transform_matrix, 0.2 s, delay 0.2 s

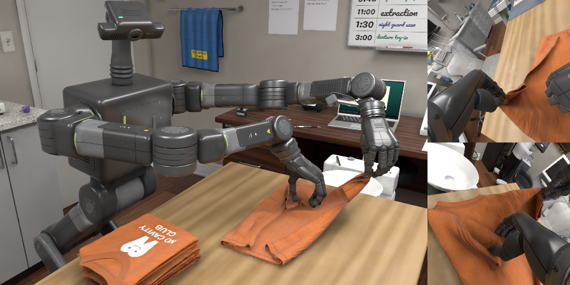R 533 177 25, -7 -4 -100, 88 47 -8, 30, tips 15 24 124, 21 69 126, 4 69 126, -13 70 122, -27 72 109. L 690 207 131, 0 0 -100, -58 82 0, 0, tips 13 -41 123, 22 -48 125, 2 -48 125, -12 -47 122, -28 -49 109. Base. Camera 882 -752 543, -54 77 -34, 82 57 -2
right matrix: -0.474 0.878 -0.071 0.533 0.880 0.473 -0.041 0.177 -0.002 -0.082 -0.997 0.025; gripper: 0.030; thumb: 0.015 0.024 0.124; index: 0.021 0.069 0.126; middle: 0.004 0.069 0.126; ring: -0.013 0.070 0.122; little: -0.027 0.072 0.109
left matrix: -0.815 -0.579 0.001 0.690 -0.579 0.815 -0.001 0.207 0.000 -0.001 -1.000 0.131; gripper: 0.000; thumb: 0.013 -0.041 0.123; index: 0.022 -0.048 0.125; middle: 0.002 -0.048 0.125; ring: -0.012 -0.047 0.122; little: -0.028 -0.049 0.109
base: 0.000 0.000 0.000

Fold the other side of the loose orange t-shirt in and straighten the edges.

right matrix: -0.473 0.878 -0.069 0.533 0.881 0.472 -0.040 0.176 -0.003 -0.080 -0.997 0.025; gripper: 0.021; thumb: 0.015 0.029 0.124; index: 0.021 0.063 0.126; middle: 0.004 0.064 0.126; ring: -0.013 0.064 0.122; little: -0.027 0.067 0.109
left matrix: -0.815 -0.579 0.000 0.690 -0.579 0.815 -0.001 0.207 0.000 -0.001 -1.000 0.130; thumb: 0.020 -0.074 0.105; index: 0.018 -0.028 0.114; middle: 0.005 -0.037 0.119
